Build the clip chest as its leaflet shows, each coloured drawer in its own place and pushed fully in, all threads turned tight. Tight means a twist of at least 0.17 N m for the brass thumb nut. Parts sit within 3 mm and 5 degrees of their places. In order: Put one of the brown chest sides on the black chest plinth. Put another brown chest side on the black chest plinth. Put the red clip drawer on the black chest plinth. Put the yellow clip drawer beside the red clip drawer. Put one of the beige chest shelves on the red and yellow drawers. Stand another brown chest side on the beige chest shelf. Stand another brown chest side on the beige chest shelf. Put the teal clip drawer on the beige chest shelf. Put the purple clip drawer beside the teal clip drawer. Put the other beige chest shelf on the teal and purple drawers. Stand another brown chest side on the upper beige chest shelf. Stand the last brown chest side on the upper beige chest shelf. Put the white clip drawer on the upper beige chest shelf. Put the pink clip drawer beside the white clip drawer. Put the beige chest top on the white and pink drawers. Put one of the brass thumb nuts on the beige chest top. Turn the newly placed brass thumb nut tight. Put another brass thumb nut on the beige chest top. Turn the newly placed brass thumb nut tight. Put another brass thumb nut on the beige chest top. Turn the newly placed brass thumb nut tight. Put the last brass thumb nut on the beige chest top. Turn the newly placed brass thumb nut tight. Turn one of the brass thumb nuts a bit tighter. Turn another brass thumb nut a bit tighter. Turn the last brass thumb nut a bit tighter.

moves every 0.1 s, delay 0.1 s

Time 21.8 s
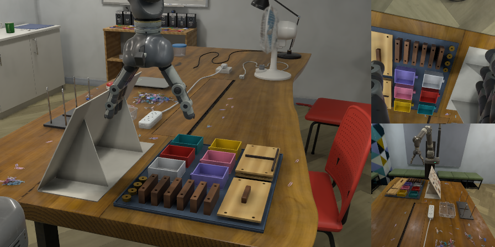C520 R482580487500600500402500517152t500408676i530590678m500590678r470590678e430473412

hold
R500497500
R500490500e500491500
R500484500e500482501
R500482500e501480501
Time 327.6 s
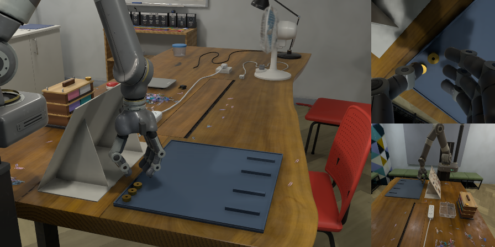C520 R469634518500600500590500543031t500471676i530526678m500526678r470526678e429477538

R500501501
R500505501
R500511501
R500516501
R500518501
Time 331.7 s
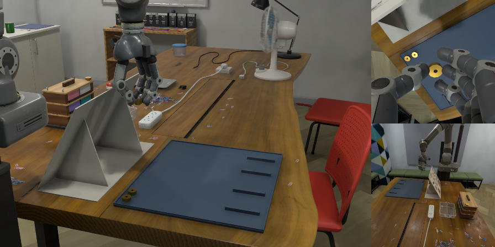C520 R467584539501600500569500572019t500482675i530514676m500525679r470514676e390459509

R486471544500475501500
R485479548500472501500
R483487550500470501500
R480493551500469501500
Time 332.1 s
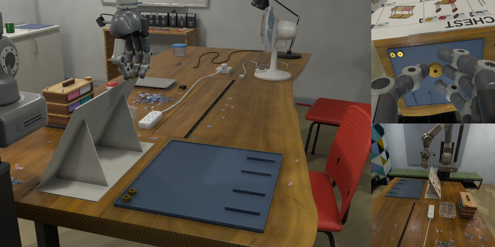C520 R461573559501600500535500594019t500482675i530514676m500525679r470513676e389459509

R479497551500468501500
R478499550500467500500
R477500549501466500500
R475503548501465500500
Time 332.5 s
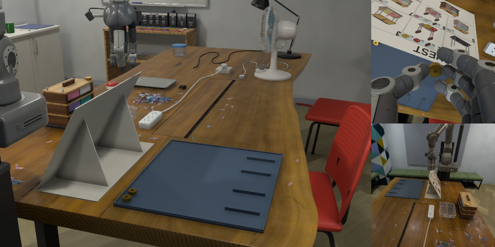C520 R451571582500600499485501599019t500482675i530514676m500525679r470513676e388460520

R473506547501465501500
R472509546501464501500
R470512544501464500500e493506528
R468513542501463500500
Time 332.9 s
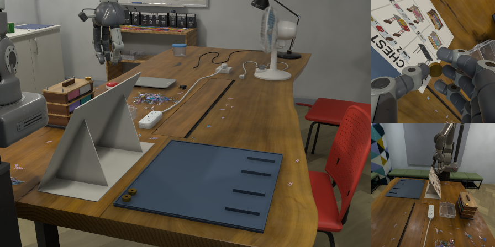C520 R439574603500600499436500576019t500482675i530514676m500525679r470513676e387462533

R467513541501462500500m500486496
R466515538501462500500
R464515536501461500500
R461515535501461500500
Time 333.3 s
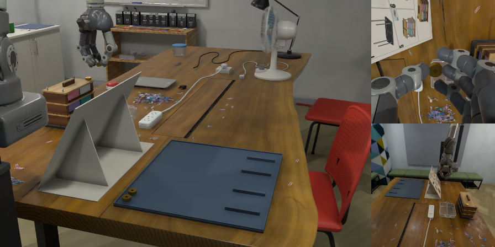C520 R424581620500600499404501528019t500482675i530514676m500524679r470513676e384466544

R459516532501461501500
R458516529501460501500
R457516527501459500500
R455517525501460500500e491510519
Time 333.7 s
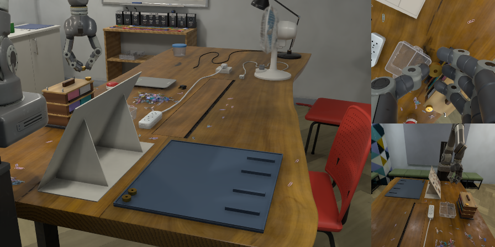C520 R406588634500600500406500467019t500482675i530514676m500524679r470513676e382470554

R454517523501460500500e490510518
R452517519500460500500e491510517
R453517515500461501500t500507498m500485495e497510516
R460514512501468501500e504508512
